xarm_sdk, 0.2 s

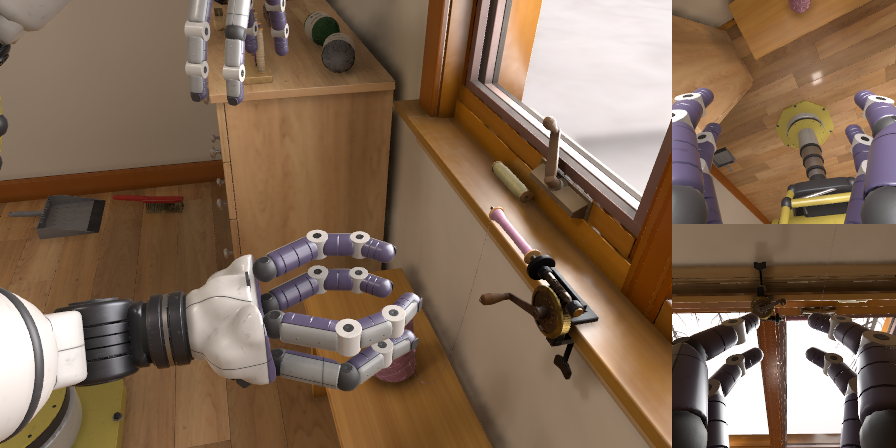R 891 -333 18, 97 23 0, -23 97 0, 69, tips 30 -47 235, 29 48 235, -29 48 235, -29 -48 234. L 670 78 167, 0 0 -100, -22 -98 0, 202, tips 29 117 235, 29 -117 235, -29 -117 235, -29 117 235. Camera 826 -844 480, 0 82 -57, 100 0 1
right.set_servo_cartesian([890.8, -332.6, 18.2, -25.2, 89.9, -12.2])
right.set_gripper_position(293)
right.move_thumb(29.5, -47.5, 234.7)
right.move_index(29.5, 47.6, 234.7)
right.move_middle(-29.5, 47.9, 234.5)
right.move_ring(-29.5, -47.6, 234.5)
left.set_servo_cartesian([670.4, 78.2, 166.6, 180.0, 0.0, -12.5])
left.set_gripper_position(850)
left.move_thumb(29.5, 116.8, 234.6)
left.move_index(29.5, -116.7, 234.6)
left.move_middle(-29.5, -116.7, 234.6)
left.move_ring(-29.5, 116.8, 234.6)

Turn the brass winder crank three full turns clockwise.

finish()
